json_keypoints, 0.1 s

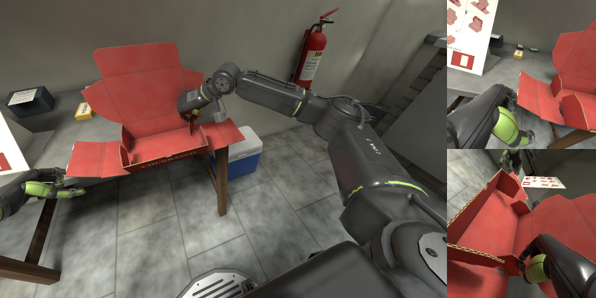R 603 -108 64, 43 -4 -90, 29 95 9, 0, tips 15 42 122, 17 53 124, 6 45 63, -10 43 56, -22 41 51. L 479 242 37, 23 -70 -67, -94 -35 5, 42, tips 15 -8 124, 14 -86 125, 6 -44 74, -10 -40 67, -22 -39 60. Base. Camera 95 -29 426, 65 -26 -72, -38 -93 0
{"right": {"points": [551.0, -102.4, 172.0, 600.1, -117.1, 63.0, 605.8, -98.0, 64.8], "thumb": [15.0, 42.1, 122.5], "index": [16.5, 53.3, 124.3], "middle": [6.5, 44.9, 62.7], "ring": [-10.0, 43.3, 55.8], "little": [-21.8, 41.5, 51.1]}, "left": {"points": [451.8, 326.2, 117.9, 450.0, 230.8, 38.8, 508.1, 252.4, 35.7], "thumb": [14.8, -7.9, 124.3], "index": [14.5, -86.1, 124.9], "middle": [6.2, -43.7, 74.1], "ring": [-9.8, -40.2, 66.5], "little": [-21.6, -39.2, 59.9]}, "base": [0.0, 0.0, 0.000]}

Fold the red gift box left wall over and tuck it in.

{"right": {"points": [551.9, -102.6, 167.2, 600.1, -117.5, 57.8, 605.8, -98.4, 59.6], "thumb": [22.9, 67.8, 110.0], "index": [24.6, 20.9, 103.5], "middle": [6.4, 44.9, 62.6], "ring": [-10.2, 43.6, 55.5], "little": [-21.4, 41.5, 51.2]}, "left": {"points": [446.8, 308.5, 145.6, 446.5, 216.9, 60.9, 510.2, 240.0, 62.9], "thumb": [14.8, -4.6, 124.3], "index": [15.5, -91.1, 125.9], "middle": [6.2, -43.6, 74.2], "ring": [-9.8, -40.5, 66.5], "little": [-21.5, -39.3, 60.0]}}
